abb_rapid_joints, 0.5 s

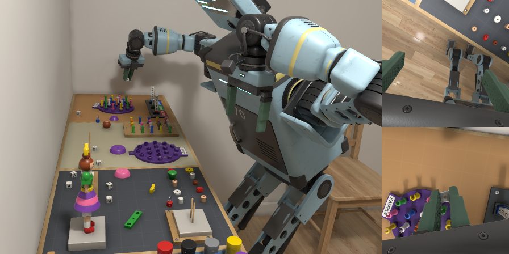R joints 113 119 -84 98 73 -80 66, 218 -776 124, 3 -38 -92, -100 -8 0, 13. L joints 156 60 -88 132 126 -102 76, 321 244 280, 0 0 -100, 0 -100 0, 110. Torso joints 365. Base. Camera 892 926 576, -49 -80 -35, -86 50 8
T_ROB_R: MoveAbsJ [113.4,119.2,-83.9,97.8,72.7,-80.1,66.1], vmax, fine, tool0;
T_ROB_R: g_MoveTo 12.9;
T_ROB_L: MoveAbsJ [155.8,60.4,-88.0,132.2,126.0,-101.7,76.0], vmax, fine, tool0;
T_ROB_L: g_MoveTo 110.0;
Set_torso [365.5];
Set_base [0.0,0.0,0.0];

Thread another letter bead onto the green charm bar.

T_ROB_R: MoveAbsJ [113.9,132.7,-82.3,123.3,73.2,-91.6,93.4], vmax, fine, tool0;
T_ROB_R: g_MoveTo 6.9;
Set_base [0.1,0.0,0.0];
